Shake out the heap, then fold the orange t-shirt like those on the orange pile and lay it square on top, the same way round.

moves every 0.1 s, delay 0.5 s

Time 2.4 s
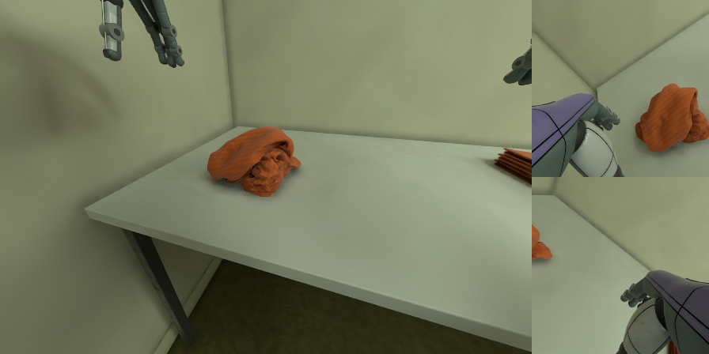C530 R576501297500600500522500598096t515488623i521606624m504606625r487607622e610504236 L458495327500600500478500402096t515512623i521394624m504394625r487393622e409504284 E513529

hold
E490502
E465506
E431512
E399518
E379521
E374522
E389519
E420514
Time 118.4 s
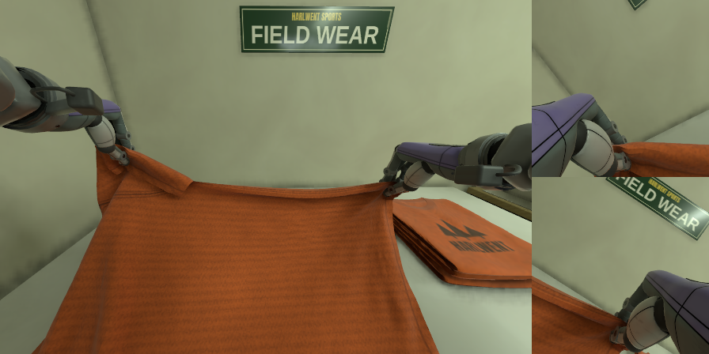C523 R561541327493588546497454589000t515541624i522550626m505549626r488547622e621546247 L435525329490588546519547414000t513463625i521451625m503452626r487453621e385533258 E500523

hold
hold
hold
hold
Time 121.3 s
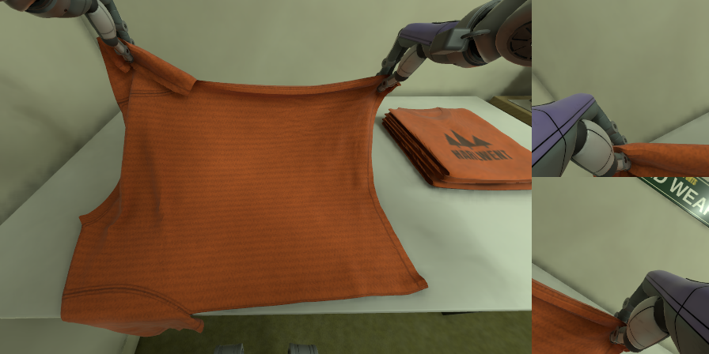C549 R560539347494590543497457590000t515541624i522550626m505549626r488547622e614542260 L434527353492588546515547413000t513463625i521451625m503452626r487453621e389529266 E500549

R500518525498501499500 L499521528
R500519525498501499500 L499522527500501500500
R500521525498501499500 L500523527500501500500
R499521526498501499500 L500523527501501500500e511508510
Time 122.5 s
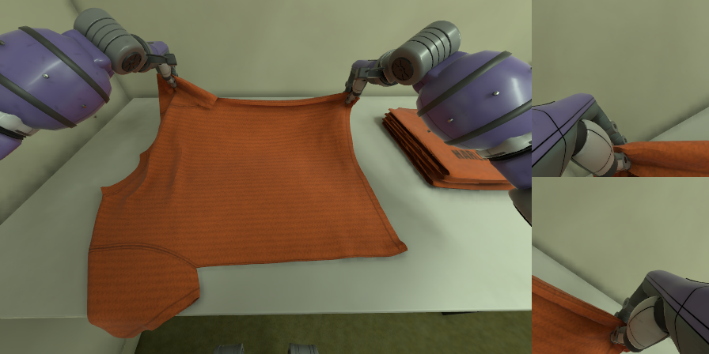C549 R560562379499594534499466594000t515541624i522550626m505549626r488547622e598549278 L433554389495589546510546412000t513463625i521451625m503452626r487453621e403539280 E500549

R499521519498500500500 L499526524500502500500
R500520518498500500500 L500527524
R500519517497500500500 L500525523501501500500
R500516514 L500521519501501501500
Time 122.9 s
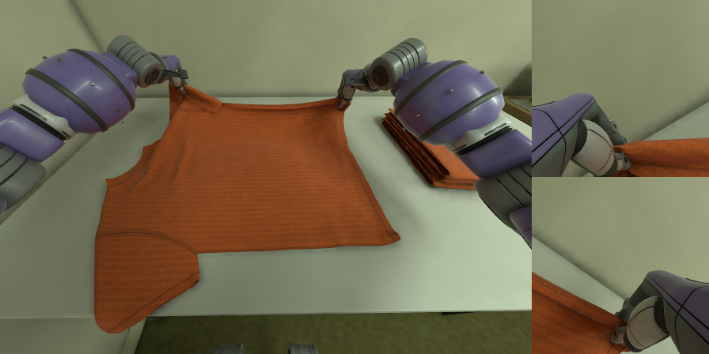C549 R560569387499595530499470595000t515541624i522550626m505549626r488547622e592549282 L433563398496588547509547412000t513463625i521451625m503452626r487453621e409541284 E500549

R500512510499500500500 L499515514500501501500
R500506505499500500500 L499508507
hold
R500500500
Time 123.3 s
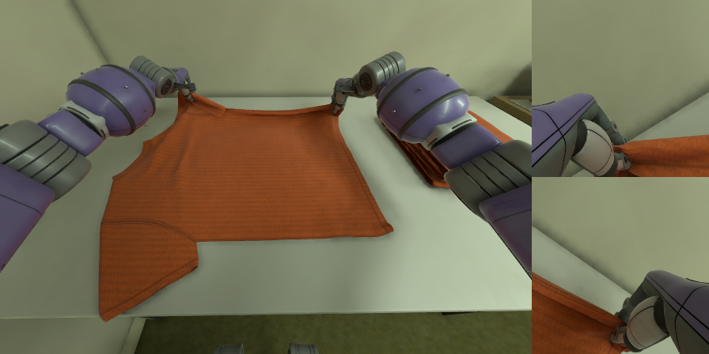C549 R559579395499597526499474597000t515541624i522550626m505549626r488547622e581549288 L433575410497588547507547412000t513463625i521451625m503452626r487453621e425543292 E500549

hold
hold
hold
hold
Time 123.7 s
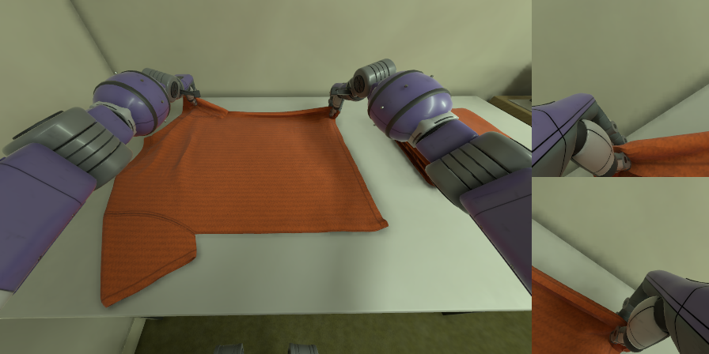C549 R559583398499597524499476597000t515541624i522550626m505549626r488547622e577548290 L433579413497588547505547412000t513463625i521451625m503452626r487453621e435542295 E500549

hold
R500496499501500499500 L498494498501500500500
R500492498502500499500 L497489494502500500500e471501492
R500487496503499500500e513496495 L496483489503500500500e461500487
R500485495504499500500e516495493 L496479486503500500500
R502483494505499500500 L496477483503500500500
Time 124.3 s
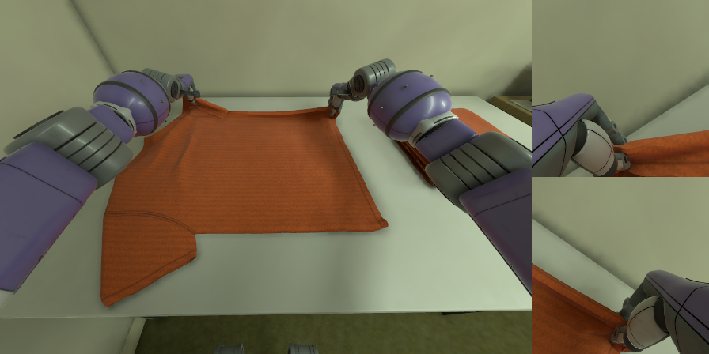C549 R559583398499597524499476597000t515541624i522550626m505549626r488547622e577548290 L433579413497588547505547412000t513463625i521451625m503452626r487453621e435542295 E500549

R500484493505499500500 L496478482504500500500
R500486491504499500500 L496480480504501500500
R500489490504499500500 L497483478504502499500
R501492488504499500500 L497486475504502499500
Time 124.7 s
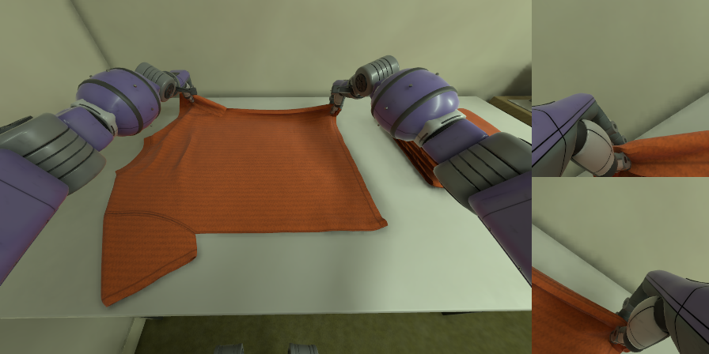C549 R560579397500596528498472596000t515541624i522550626m505549626r488547622e580548289 L432574410496587550505550413000t513463625i521451625m503452626r487453621e426542292 E500549

R500494486504499501500 L498488474504502500500
R501493486505499501500 L499489473504502500500
R501494486505498500500 L499490472504502500500
R500496486504498500500 L498493473503502500500e478499478
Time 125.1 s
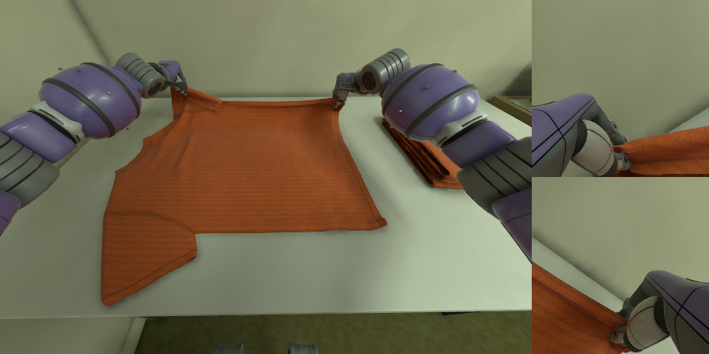C549 R560572394500594535497465594000t515541624i522550626m505549626r488547622e588547285 L430564401497583555505555417000t513463625i521451625m503452626r487453621e409543283 E500549

R500499485504499500500 L498497473503502500500
R500501484504499500500 L499501473
R500504483503499501500 L499506472501501500500
R501505483503499501500 L499507473501500500500
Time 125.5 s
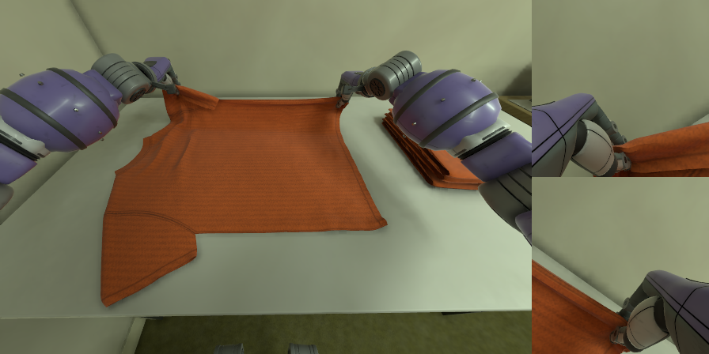C549 R560569388498591541495459591000t515541624i522550626m505549626r488547622e595550280 L429559390498580560503560420000t513463625i521451625m503452626r487453621e398545274 E500549

R501507484503499500500 L500509473501500500500
R500508484503499500500 L500511473501500500500
R500508484503499500500e508511485 L500512473
R500508485502499500500e507511486 L500514475501500500500
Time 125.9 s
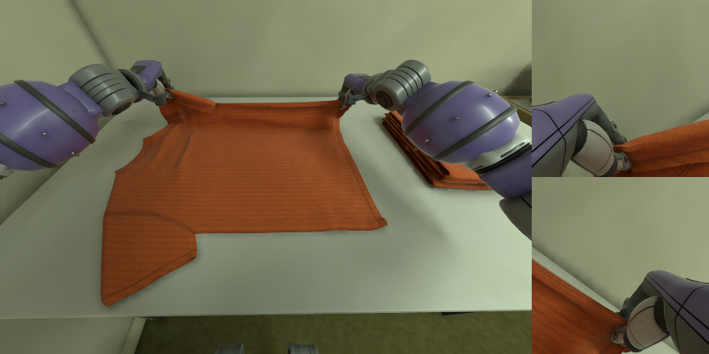C549 R560569382497589546494454588000t515541624i522550626m505549626r488547622e600552274 L429559379499578563501563422000t513463625i521451625m503452626r487453621e390545265 E500549

R500509487502499500500 L500516478
R500510489 L499520480
R501512489 L500522481e494500486
R501512489 L500523481
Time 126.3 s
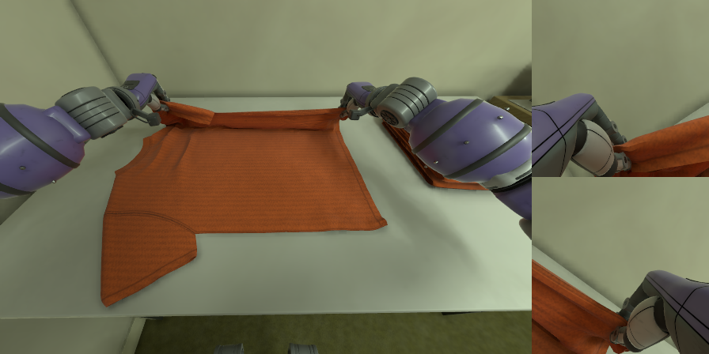C549 R560572375497586550493450586000t515541624i522550626m505549626r488547622e605555268 L429563368499577564501564423000t513463625i521451625m503452626r487453621e385547256 E500549

R500511490 L500522483
R500509492499499501500 L500519486
R500506494 L500513490
R500504497 L500507495
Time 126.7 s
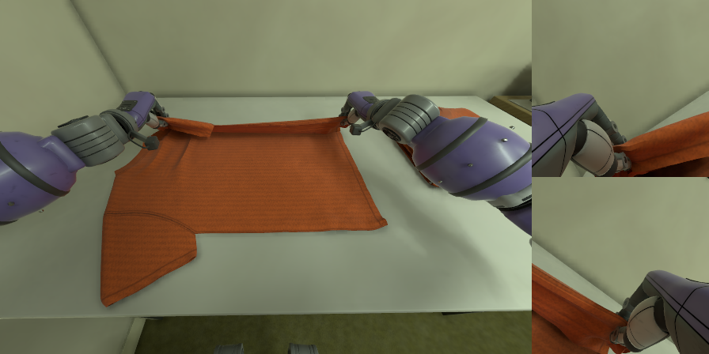C549 R560576370496585552492448585000t515541624i522550625m505549626r488547622e607558263 L429571359499576565501565424000t513463625i521451625m503452626r487453621e382548249 E500549

R500502499 L500503498
hold
hold
hold
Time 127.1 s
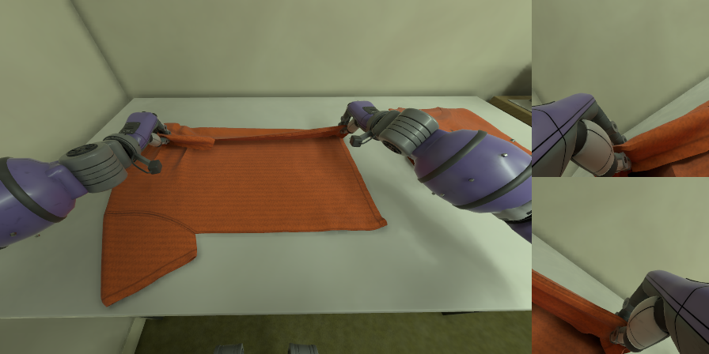C549 R560580366495586551492449585000t515541624i522550625m505549626r488547622e609559260 L429578353499576565501565424000t513463625i521451625m503452626r487453621e381549245 E500549

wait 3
R500502502501500500500 L500502499
R500504503502499500500 L500505498
R500506504502499500500 L500506497
R500505504502499500500 L499506497500501500500
R500505505502499500500 L499505498
R500505504 L499505498
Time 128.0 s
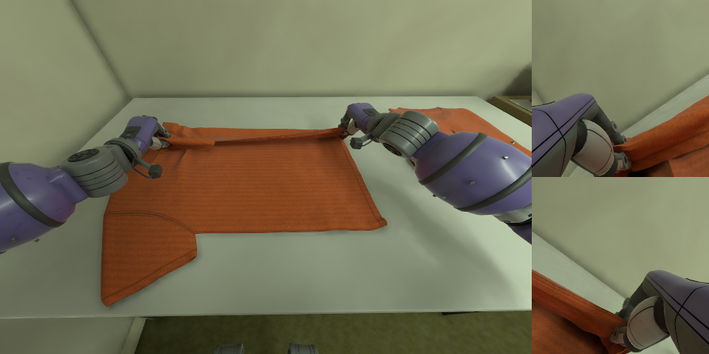C549 R560580366495586551492449585000t515541624i522550625m505549626r488547622e609560260 L429579352499576565501565424000t513463625i521451625m503452626r487453621e381549245 E500549

R501503503501499500500 L500504498499500500500
R500501501
hold
hold
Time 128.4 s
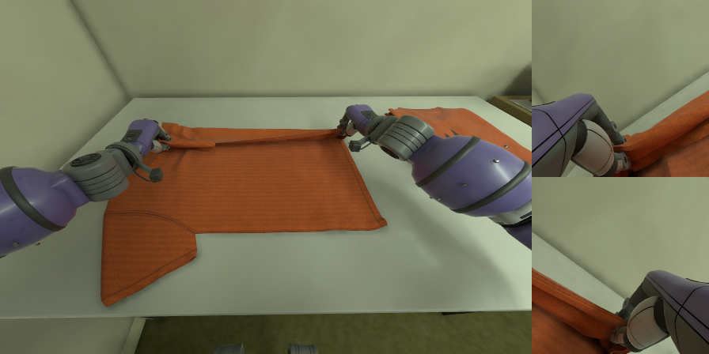C549 R560582368495584554491446584000t515541624i522550625m505549626r488547622e608561260 L429581351500576565501565424000t513463625i521451625m503452626r487453621e381550244 E500549

hold
R501499500t505537480i496478488m500488493r500502500 L500499500t506462481i497522489m502511494r500498501
R501498500t503518491i498495497m499501497r499511501 L500498500t504480491i499506496m501499497r500490501
R500498500t500492499i499513500m499516500r499521500 L500497500t502505499i500486500m500484500r499480501
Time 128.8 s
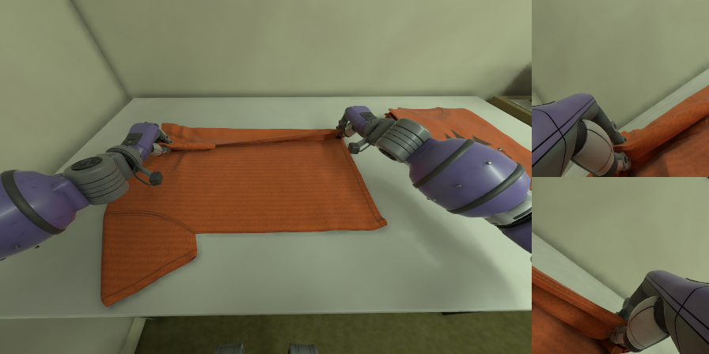C549 R560583369494584555490445583000t515541624i522550625m505549626r488547622e607562260 L429583351500577564501564423000t513463625i521451625m503452626r487453621e380550244 E500549

R500498500t500480501i500519501m499519500r500522500 L499497500t502516500i500478500m501479500r499479500
R500498500t500477501i499520500m500516499 L499497500t502519501i499480500m501481500r501486499
R500498500t500484501i500514500m500511500r501508499 L500498500t500514501i499486500m501488500r501492499
R500498500t500495500i500505499 L500498500t500504500i500495500m501496500
R500498500r500501500 L500498500i500499500m500499500
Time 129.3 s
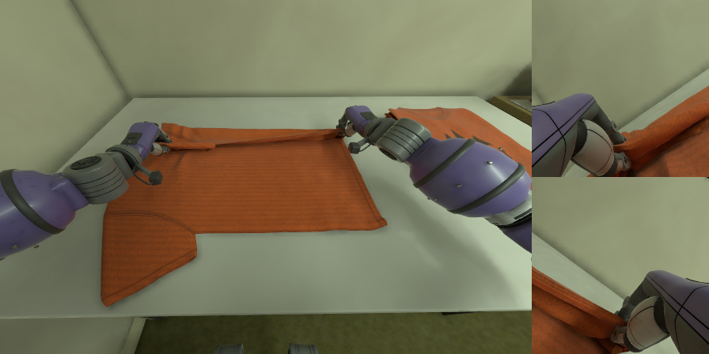C549 R560583369494584555490445583000t515542623i521554626m504554625r487557622e608561260 L429582351500577564501564423000t513462623i522448625m503447625r487444622e380550244 E500549

R499498500t500501500i500499500 L500497500i500501500
R499498500t500501500
L500498500
hold
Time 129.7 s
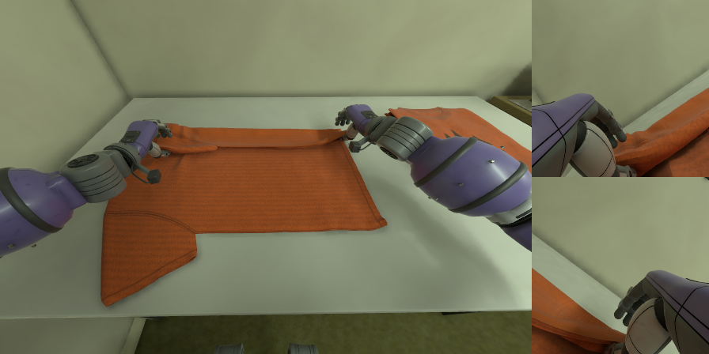C549 R560582369494584555490445583037t515520624i521573626m504572625r488572621e608561260 L429581351500577564501564423037t515479624i521427625m504428625r487428621e380549244 E500549

hold
hold
R501497496 L500498497
R502494492 L500495492
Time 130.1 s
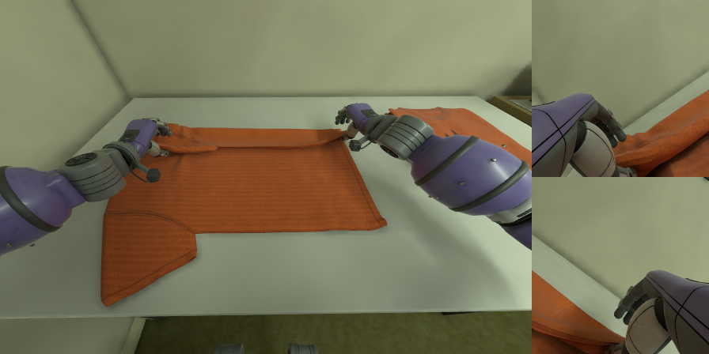C549 R560581369494584555490445583036t515521624i521572626m504572625r488572622e608561260 L429580351500577564501564423036t515479624i521428625m504428625r487428621e380549244 E500549

R503491488 L500491487
R503488485 L501489483
R504486484 L500488482
R504485484 L500487482
R503484486 L500485484
